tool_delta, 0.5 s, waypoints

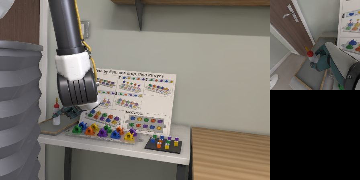R -324 271 1058, -83 56 4, 4 0 100, 14, tips 15 27 125, 15 67 125, 7 45 63, -10 43 56, -22 42 51. Base. Camera 336, 1 13 99, 100 -6 0

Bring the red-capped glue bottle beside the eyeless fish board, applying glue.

R494499504500500500486t501510498i501491498m500500500r500499500l500500500 B500500500
